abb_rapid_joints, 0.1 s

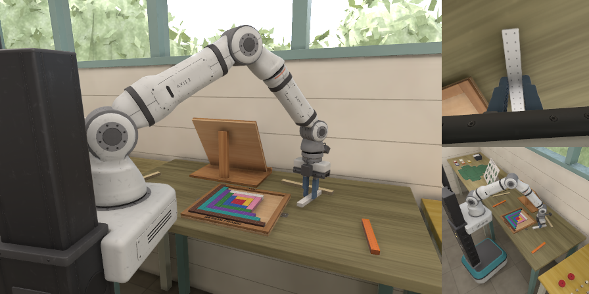R joints 52 55 84 0 41 -23, 446 -487 37, 0 0 -100, -49 -87 0, 19. Torso joints 565. Base. Camera -539 -412 440, 94 23 -24, 23 -97 -2
MoveAbsJ [51.7,54.8,84.1,0.3,40.9,-22.7], vmax, fine, tool0;
g_MoveTo 19.5;
Set_torso [565.2];
Set_base [0.0,0.0,0.0];

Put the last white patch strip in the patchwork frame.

MoveAbsJ [51.2,50.6,89.7,0.3,39.5,-25.2], vmax, fine, tool0;
g_MoveTo 0.5;
Set_base [0.1,0.0,0.0];
